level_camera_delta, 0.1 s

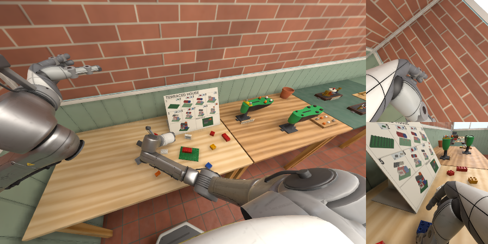R -108 668 535, -20 82 54, 94 0 35, 36, tips 13 15 134, 16 87 136, 7 47 80, -11 43 71. L -299 124 374, 41 -2 91, 91 1 -41, 104, tips 9 10 133, 25 -112 135, 6 -113 135, -11 -113 131. Camera 723, 0 69 72, 100 0 0

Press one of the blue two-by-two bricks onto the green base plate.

R500504500500500500499t500501500i500499500m500500500r500500499 L500500500500500500500
